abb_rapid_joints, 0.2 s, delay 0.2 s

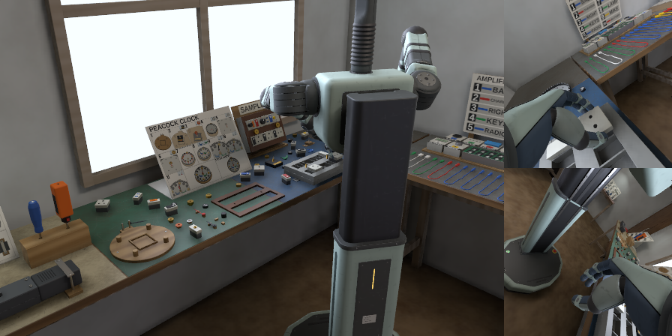R joints 122 18 -6 118 -22 -29 -132, 322 -198 114, 0 0 -100, -50 86 0, 25, tips 12 20 105, 20 58 106, 6 58 106, -8 34 56. L joints 78 5 67 60 22 -18 -74, 509 -107 67, -31 -22 -92, -54 84 -2, 40, tips 13 -11 105, 20 -64 105, 5 -64 105, -8 -36 47. Torso joints 818. Base. Camera -1217 537 800, 91 -14 -40, -16 -99 -2
T_ROB_R: MoveAbsJ [122.4,18.5,-6.0,117.9,-22.4,-29.3,-131.5], vmax, fine, tool0;
T_ROB_R: g_MoveTo 24.9;
T_ROB_R: Set_thumb [12.2,20.5,104.8];
T_ROB_R: Set_index [20.1,58.3,105.9];
T_ROB_R: Set_middle [5.6,57.6,105.5];
T_ROB_R: Set_ring [-8.5,34.0,55.6];
T_ROB_L: MoveAbsJ [78.3,4.6,66.5,59.7,22.1,-18.3,-74.5], vmax, fine, tool0;
T_ROB_L: g_MoveTo 39.8;
T_ROB_L: Set_thumb [13.0,-11.3,104.6];
T_ROB_L: Set_index [19.9,-63.6,105.3];
T_ROB_L: Set_middle [4.9,-63.6,104.8];
T_ROB_L: Set_ring [-8.4,-36.3,47.3];
Set_torso [818.1];
Set_base [0.0,0.0,0.0];

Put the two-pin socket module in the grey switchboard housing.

T_ROB_R: MoveAbsJ [122.3,18.5,-6.0,117.7,-22.4,-29.4,-131.5], vmax, fine, tool0;
T_ROB_R: g_MoveTo 25.1;
T_ROB_R: Set_thumb [12.0,20.7,104.9];
T_ROB_R: Set_index [20.1,58.4,106.1];
T_ROB_R: Set_middle [5.6,58.3,105.5];
T_ROB_R: Set_ring [-8.5,34.0,55.7];
T_ROB_L: MoveAbsJ [76.6,3.1,66.4,54.6,21.8,-23.2,-74.3], vmax, fine, tool0;
T_ROB_L: g_MoveTo 24.5;
T_ROB_L: Set_thumb [14.8,-35.6,99.6];
T_ROB_L: Set_index [18.4,-52.2,103.2];
T_ROB_L: Set_middle [5.2,-52.6,101.7];
T_ROB_L: Set_ring [-8.3,-35.6,47.2];
Set_base [-0.1,-0.1,0.0];
